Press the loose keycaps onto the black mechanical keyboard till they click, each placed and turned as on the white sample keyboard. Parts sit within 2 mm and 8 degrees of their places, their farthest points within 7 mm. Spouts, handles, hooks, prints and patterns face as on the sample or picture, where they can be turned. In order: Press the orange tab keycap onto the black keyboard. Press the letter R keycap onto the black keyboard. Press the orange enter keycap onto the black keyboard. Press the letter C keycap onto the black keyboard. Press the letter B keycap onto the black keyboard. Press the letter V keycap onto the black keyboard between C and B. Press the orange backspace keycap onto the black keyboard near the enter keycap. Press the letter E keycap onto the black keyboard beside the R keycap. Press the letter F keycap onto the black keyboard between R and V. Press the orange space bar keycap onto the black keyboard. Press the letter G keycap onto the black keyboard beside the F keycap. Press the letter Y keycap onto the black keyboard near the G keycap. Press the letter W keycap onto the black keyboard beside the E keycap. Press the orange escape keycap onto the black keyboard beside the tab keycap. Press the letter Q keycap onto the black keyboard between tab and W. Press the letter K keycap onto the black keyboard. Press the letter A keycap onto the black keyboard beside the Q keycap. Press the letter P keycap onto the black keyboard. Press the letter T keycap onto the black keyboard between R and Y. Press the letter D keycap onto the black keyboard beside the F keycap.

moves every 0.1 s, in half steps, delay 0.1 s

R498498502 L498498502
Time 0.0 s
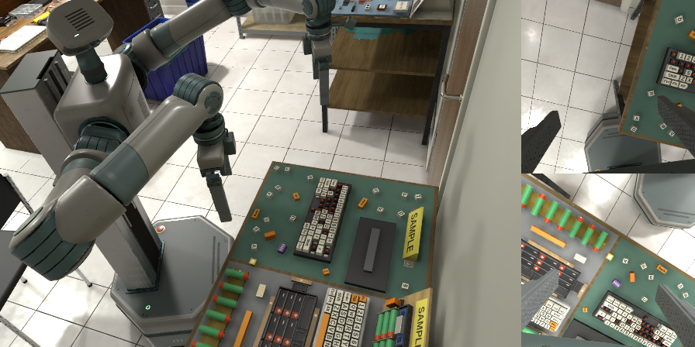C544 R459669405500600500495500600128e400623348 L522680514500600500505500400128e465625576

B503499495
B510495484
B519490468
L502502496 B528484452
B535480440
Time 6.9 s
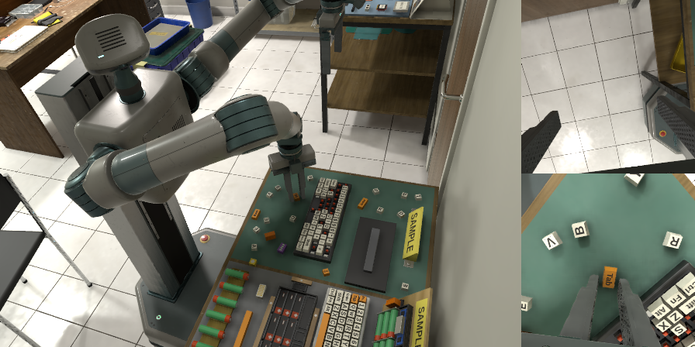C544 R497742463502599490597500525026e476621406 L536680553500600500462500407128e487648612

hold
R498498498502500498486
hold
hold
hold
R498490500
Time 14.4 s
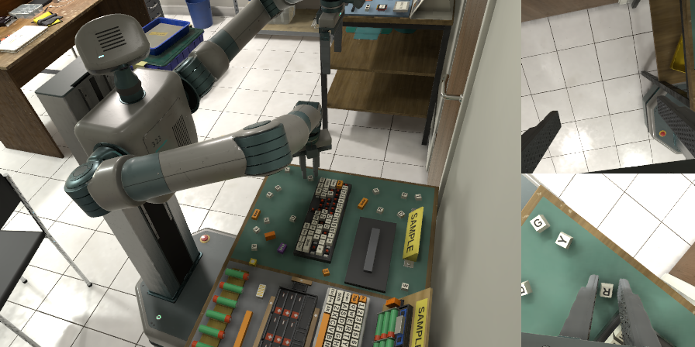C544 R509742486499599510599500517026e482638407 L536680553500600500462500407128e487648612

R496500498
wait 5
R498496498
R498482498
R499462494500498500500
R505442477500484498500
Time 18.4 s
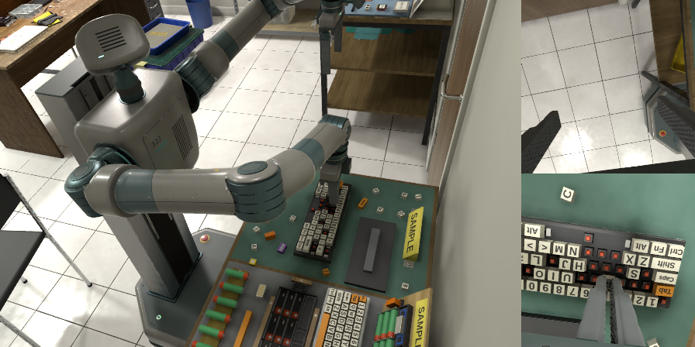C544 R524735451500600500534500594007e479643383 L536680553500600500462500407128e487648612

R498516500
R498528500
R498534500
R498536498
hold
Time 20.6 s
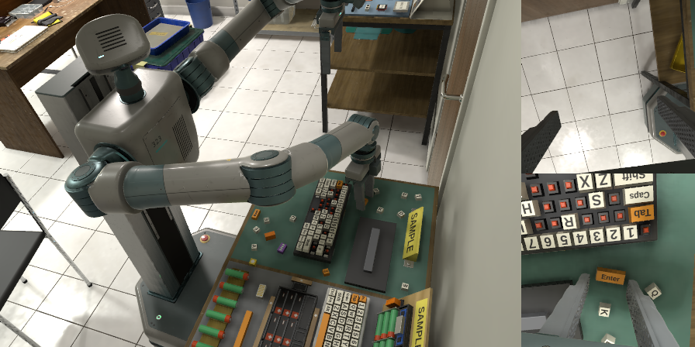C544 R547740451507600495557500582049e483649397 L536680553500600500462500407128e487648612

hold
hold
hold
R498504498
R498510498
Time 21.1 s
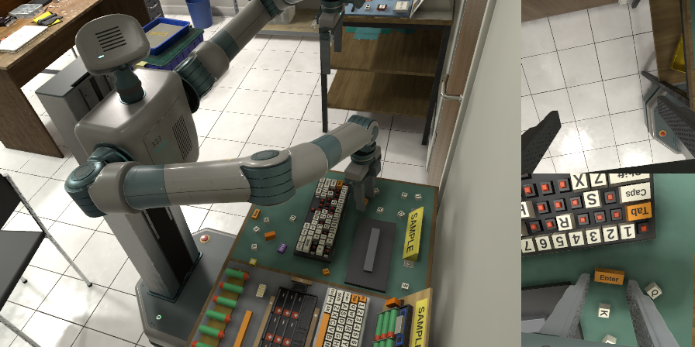C544 R548740451508599494559500581049e483649397 L536680553500600500462500407128e487648612

R498512498
R498508500500500500486
hold
hold
R498500498
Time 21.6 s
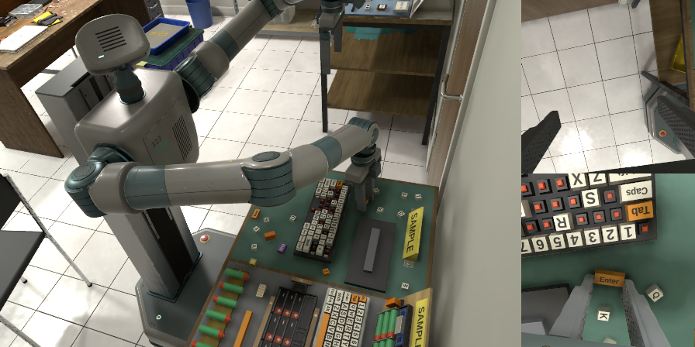C544 R548742451508599494559500581038e484651398 L536680553500600500462500407128e487648612

hold
R498500498500500498497
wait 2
R498498498500500500500
R498490498
R498480498500502500500
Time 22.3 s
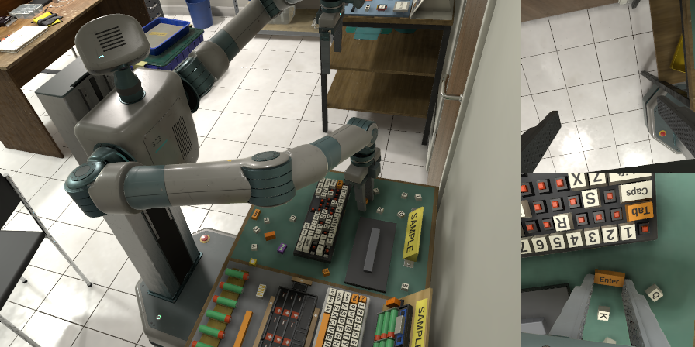C544 R548742451509599494559500581038e484651397 L536680553500600500462500407128e487648612

R496466496500518500500
R489456493500538500500
R480450484500564500500
R469452473500582500500
R453458461500592500500e485452476
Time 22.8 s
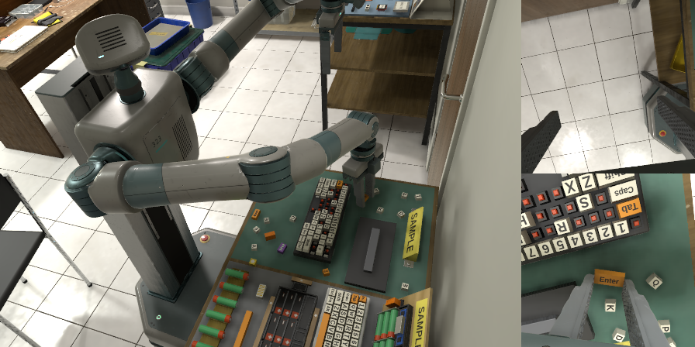C544 R547737451508599493569500573038e483646397 L536680553500600500462500407128e487648612

R440466450500596500500e480450462
R429476442500598500500e476450452
R422486436502598500500
R420494435500598502500
R420496433500598502500
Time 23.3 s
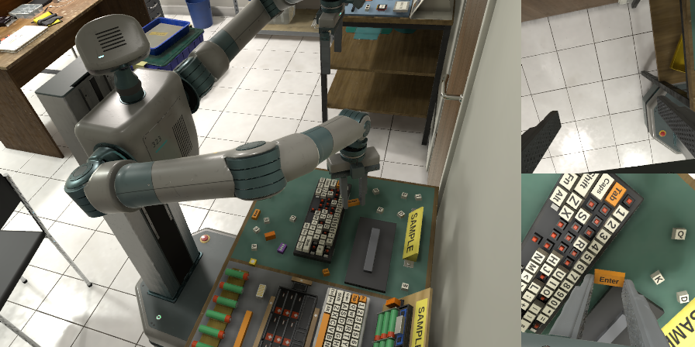C544 R535730440501599490600499508038e478635388 L536680553500600500462500407128e487648612

R420498435500600502500
R420498435500600500500e463462440
R420500437500598500500e461464442
R425498440500598502500e460462446
R432500447502598502500e462468452
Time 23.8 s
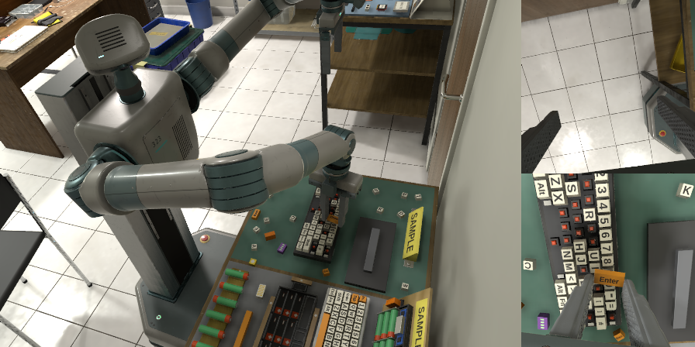C544 R521730428495599491584499446038e471627375 L536680553500600500462500407128e487648612

R440502452500598502500
R447504460500598502500
R454508465500598502500
R463510472500598500500e476498463
R471514479500596500500e482510466
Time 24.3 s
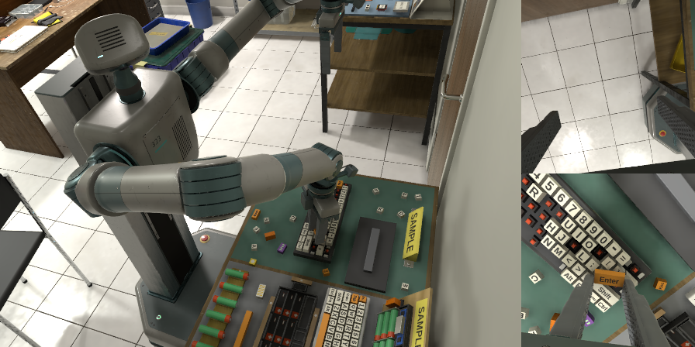C544 R508731418490599497529500404038e463620365 L536680553500600500462500407128e487648612

R481514488500582500500
R491514493500564500500e496514482
R496510498500540500500e501514490
hold
hold
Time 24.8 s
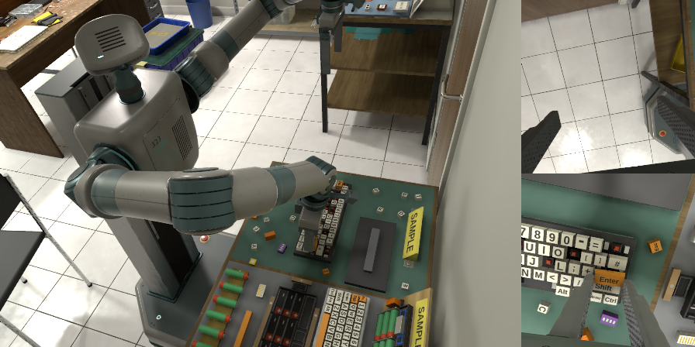C544 R504733415490599503470500404038e460621360 L536680553500600500462500407128e487648612

R498498498
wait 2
R496506498
R496512498
R496512498
R498506498500500500508
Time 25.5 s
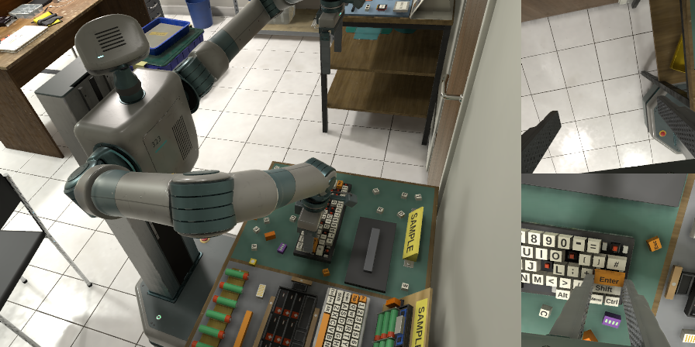C544 R504735415491599504465500406038e460622360 L536680553500600500462500407128e487648612

R498500498
hold
hold
R498498498500500498500
R506494497497500490500e498500496
R511488495494500481500e493498493
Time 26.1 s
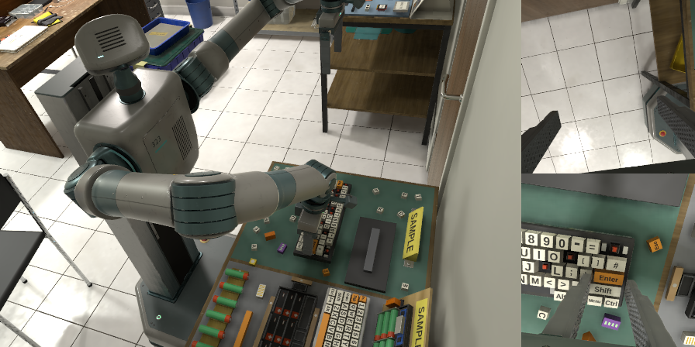C544 R503736414491599504465500406046e460623359 L536680553500600500462500407128e487648612

R511486495494500481500e491496491
R506488495494500487462e495498494
R502494498e500502500
R500500500e504504502
R498504500e504506502
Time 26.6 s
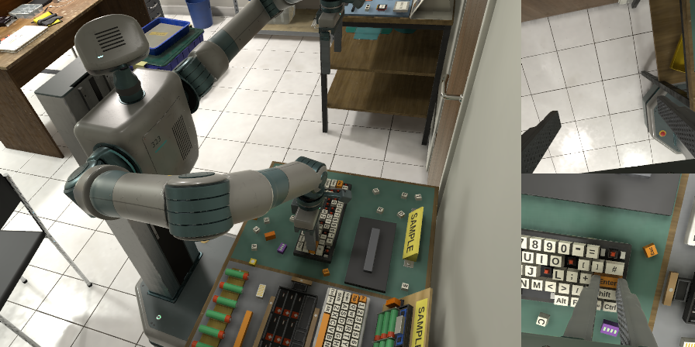C544 R505734414500600500465500406006e458622358 L536680553500600500462500407128e487648612

R498504500e504506502
Re504506502
R498504498
R498508498
R498516498
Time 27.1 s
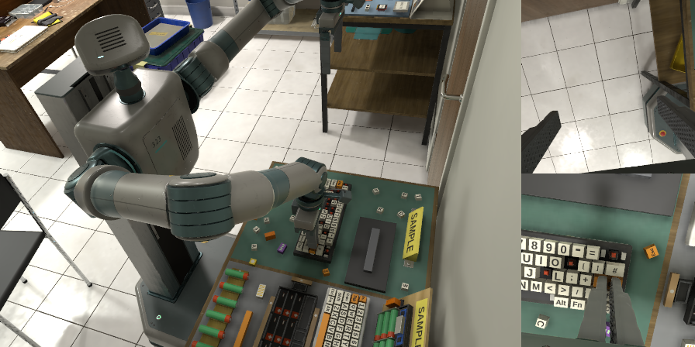C544 R505735414500600500465500406005e459622358 L536680553500600500462500407128e487648612

R498526500
R498534500
R498536498
hold
hold
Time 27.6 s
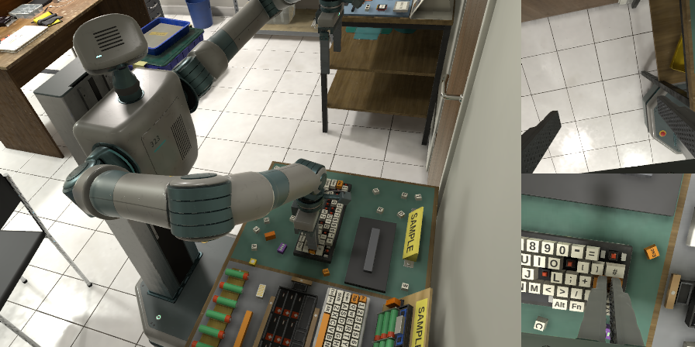C544 R506736414501600500465500406005e460623358 L535680553500600500462500407128e487648612

hold
hold
hold
R498510498
R496488502
R488470517
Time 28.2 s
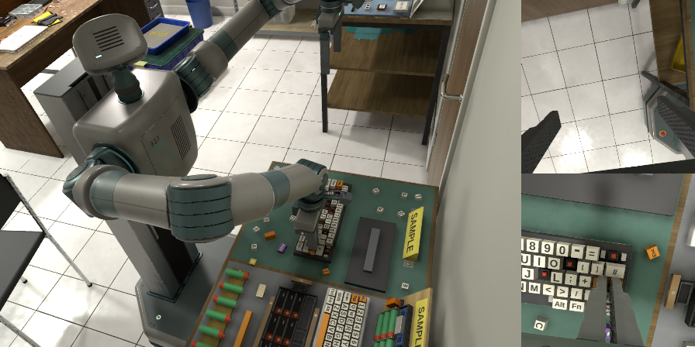C544 R506736414500600500465500406005e460624358 L535680553500600500462500407128e487648612

R477456543502500500521e497462525
R460458575502504500500e509460545
R447472603502508504500e523468564
R441494617503516506500e537482576
R441512619505520509500e543496580
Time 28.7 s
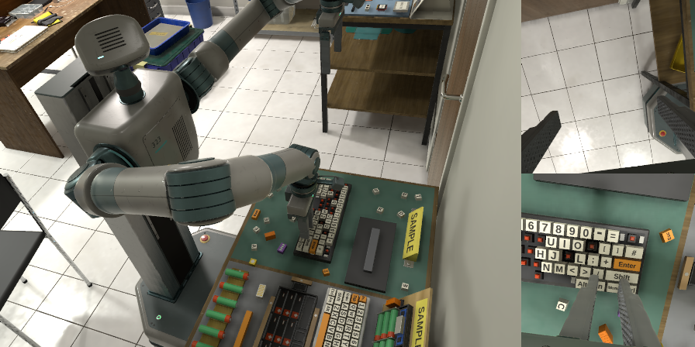C544 R501730424499600501464501407026e460617364 L535680553500600500462500407128e487648612

R449534600505522509500
R460548577507522511500
R473552545505520509500
R484544522505516507500
R493528507
